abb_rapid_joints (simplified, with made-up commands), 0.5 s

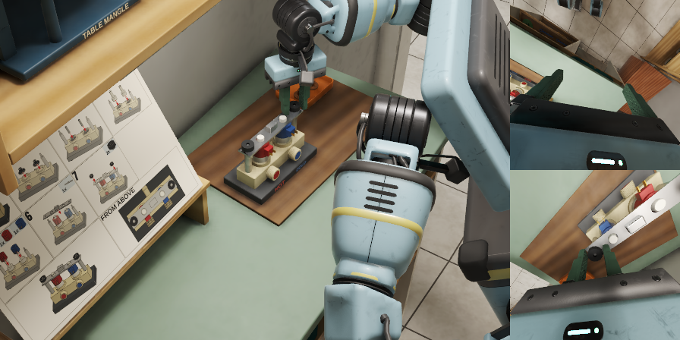R joints 135 47 -90 91 -80 100 -84, 549 -283 133, -1 0 -100, 77 64 -1, 29. L joints 151 37 -68 115 131 -112 91, 331 155 300, 0 0 -100, 0 100 0, 110. Torso joints 345. Base. Camera 320 846 1110, 19 -68 -71, -97 -26 -1
T_ROB_R: MoveAbsJ [135.1,47.1,-90.2,91.3,-80.1,99.9,-84.5], v10, fine, tool0;
T_ROB_R: g_MoveTo 29.4;
T_ROB_L: MoveAbsJ [150.5,37.5,-67.7,115.4,131.2,-112.4,91.3], v10, fine, tool0;
T_ROB_L: g_MoveTo 110.0;
Set_torso [344.7];
Set_base [0.0,0.0,0.0];

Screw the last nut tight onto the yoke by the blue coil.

T_ROB_R: MoveAbsJ [133.0,47.0,-87.2,91.3,-81.4,101.4,-140.8], v30, fine, tool0;
T_ROB_L: MoveAbsJ [150.4,37.5,-67.7,115.5,131.2,-112.3,91.3], v10, fine, tool0;
Set_torso [345.5];
Set_base [-0.1,-0.2,0.0];
